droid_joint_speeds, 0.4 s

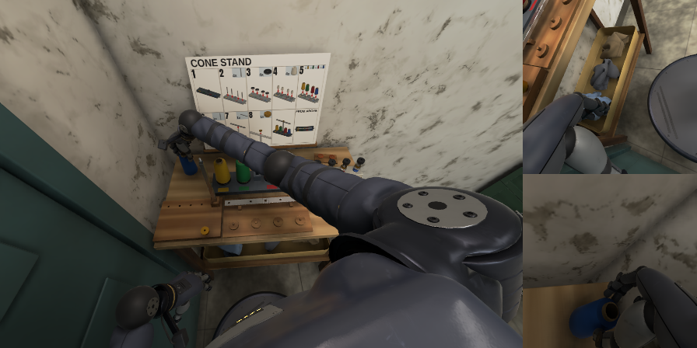R joints 55 7 -41 52 33 -59 6, 720 -73 98, -1 0 -100, 93 37 -1, 46, tips 15 17 124, 24 78 126, 6 78 125, -10 40 66, -21 39 59. L joints -15 14 -25 123 20 -88 -38, 267 97 -22, -13 25 -96, -34 90 28, 96, tips 15 12 123, 21 -106 124, 4 -106 125, -13 -107 122, -28 -104 102. Torso joints 737. Base. Head -33 52. Camera 113 -41 661, 52 -33 -79, -54 -84 0

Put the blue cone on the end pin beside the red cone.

[-0.03, -0.02, 0.00, -0.05, -0.01, 0.07, -0.02, 0.48, 0.000, 0.000, 0.000, 0.000, 0.000, 0.000, 0.000, 0.000, 0.000, 0.000, 0.000, 0.000, 0.000, 0.000, 0.000, 0.00, 0.00, 0.00, 0.00, 0.00, 0.00, 0.00, 0.00, 0.000, 0.000, 0.000, 0.000, 0.000, 0.000, 0.000, 0.000, 0.000, 0.000, 0.000, 0.000, 0.000, 0.000, 0.000, 0.000, 0.000, 0.000, 0.000, 0.00, 0.00]
